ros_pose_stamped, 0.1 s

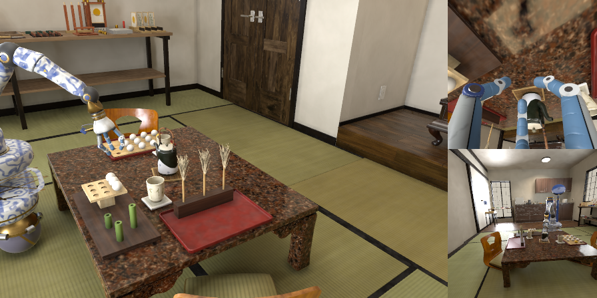R 526 -319 470, 25 -16 -96, 86 50 14, 45, tips 0 -31 147, 27 15 146, -27 15 147. Base. Camera 161 -1752 1099, 50 76 -40, 84 -54 2
pose: {position: {x: 0.5257, y: -0.3193, z: 0.4704}, orientation: {x: 0.502, y: 0.852, z: -0.005, w: 0.148}}
gripper: {position: 0.0454}
thumb: {thumb_x: 0.0000, thumb_y: -0.0306, thumb_z: 0.1471}
index: {index_x: 0.0266, index_y: 0.0154, index_z: 0.1464}
middle: {middle_x: -0.0266, middle_y: 0.0154, middle_z: 0.1470}
base: {forward: 0.0000, left: 0.0000, turn_left: 0.000}

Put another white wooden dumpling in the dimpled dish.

pose: {position: {x: 0.5510, y: -0.2718, z: 0.4622}, orientation: {x: 0.460, y: 0.876, z: 0.002, w: 0.144}}
gripper: {position: 0.0452}
thumb: {thumb_x: 0.0000, thumb_y: -0.0307, thumb_z: 0.1471}
index: {index_x: 0.0264, index_y: 0.0152, index_z: 0.1464}
middle: {middle_x: -0.0268, middle_y: 0.0153, middle_z: 0.1469}
